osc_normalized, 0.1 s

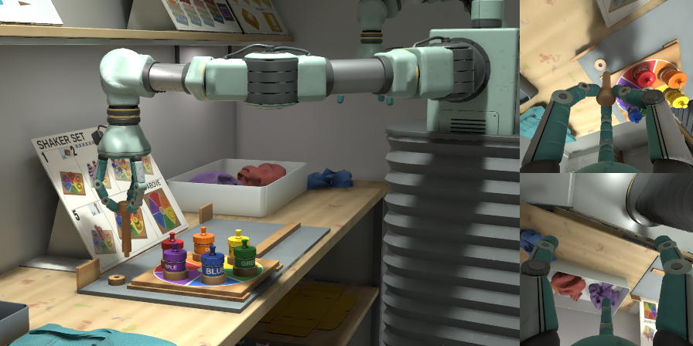R 409 -324 306, 0 0 -100, 0 100 0, 142, tips 0 -82 147, 71 41 147, -71 41 147. L 532 566 160, 1 0 -100, 21 -98 0, 22, tips 0 18 145, 16 -9 146, -17 -10 146. Base. Camera -368 1642 447, 49 -86 -16, -87 -50 0

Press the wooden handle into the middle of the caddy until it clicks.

[-0.002, 0.001, 0.001, 0.000, 0.000, 0.000, -1.00, 0.000, 0.000, 0.000, 0.000, 0.000, 0.000, 0.000, 0.000, 0.000, -0.105, -0.092, 0.042, 0.000, 0.000, 0.000, 0.90, 0.000, 0.000, 0.000, 0.000, 0.000, 0.000, 0.000, 0.000, 0.000, 0.000, 0.000, 0.000]
